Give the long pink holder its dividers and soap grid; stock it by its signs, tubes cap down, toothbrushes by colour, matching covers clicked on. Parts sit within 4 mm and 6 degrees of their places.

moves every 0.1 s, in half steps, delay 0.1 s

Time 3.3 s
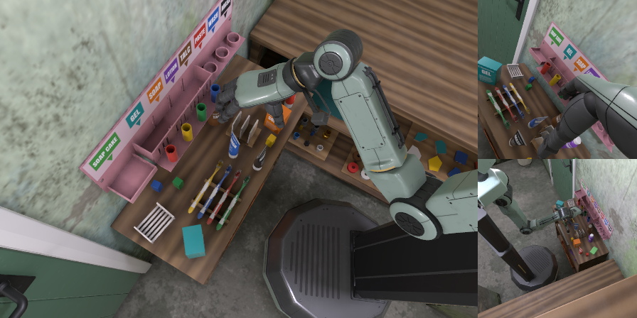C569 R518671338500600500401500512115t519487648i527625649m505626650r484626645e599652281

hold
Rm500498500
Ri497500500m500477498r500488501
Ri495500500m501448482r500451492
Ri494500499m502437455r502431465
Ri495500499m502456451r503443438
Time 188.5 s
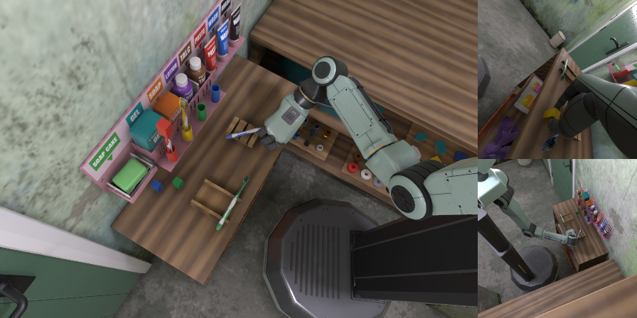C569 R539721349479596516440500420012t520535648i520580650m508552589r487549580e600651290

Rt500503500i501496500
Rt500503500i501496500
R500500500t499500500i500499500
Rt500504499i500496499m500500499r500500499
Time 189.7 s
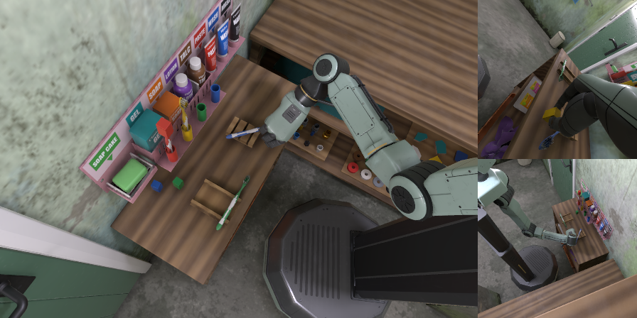C569 R539716350479596516439500420006t520539648i521575650m509552581r487549572e600651290

R468416488500524500500m500500497r500501497
R458416484498532501500
R451420481498536501500m500501498r500501498
R450422481500538500500
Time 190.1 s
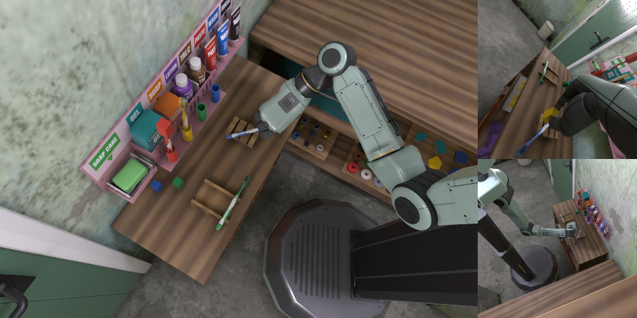C569 R531696347483597520423500436006t520539648i521575650m509553577r487551568e601652284

R448420482500538500500
R449422484498538501500
R449424484498538501500
R450422483501538502500
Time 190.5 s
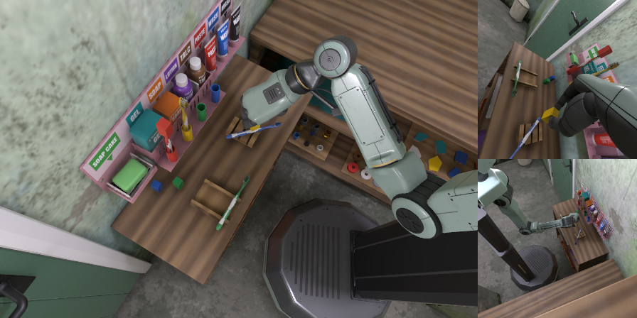C569 R521681344490597523409501458006t520539648i521575650m509553576r487551568e601652282

R450422481501536502500
R448422482499536503500
R449422484498538501500
R449424484500538500500
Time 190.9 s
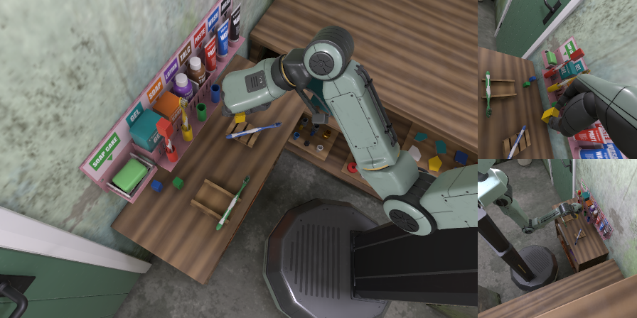C569 R510663340496597526401500485006t520539648i521575650m509553576r487551568e596651284

R449424484500538500500
R449424484500536500500
R449428484501536502500
R450432483501538502500
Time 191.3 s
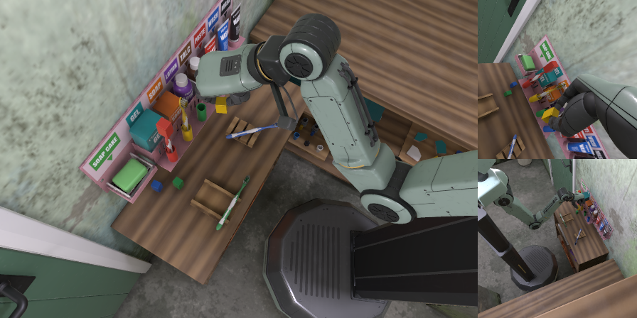C569 R499647336504597526401500514006t520539648i521575650m509553576r487551568e583648288

R450438483500538500500
R449444484500536500500
R449454486500536500500
R455472492500528500500
